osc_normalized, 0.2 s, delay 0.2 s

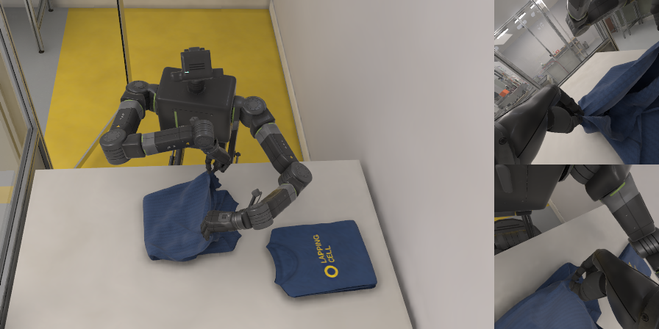R 318 109 960, 21 -23 -95, -51 80 -31, 0, tips 16 39 124, 16 54 125, 7 46 63, -10 43 55, -22 42 50. L 570 143 954, -1 -31 -95, 4 95 -31, 0, tips 14 -43 124, 22 -51 126, 2 -49 126, -13 -47 121, -27 -49 109. Base. Camera 1554 276 2465, -65 -2 -76, -12 99 8

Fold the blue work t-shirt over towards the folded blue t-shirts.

[-0.027, 0.077, -0.142, -0.026, 0.009, 0.062, 1.00, 0.000, 0.000, 0.000, 0.000, 0.000, 0.000, 0.000, 0.000, 0.000, 0.000, 0.000, 0.000, 0.000, 0.000, 0.000, -0.024, 0.063, -0.143, -0.020, -0.006, -0.053, 1.00, 0.000, 0.000, 0.000, 0.000, 0.000, 0.000, 0.000, 0.000, 0.000, 0.000, 0.000, 0.000, 0.000, 0.000, 0.000, 0.000, 0.000, 0.000]
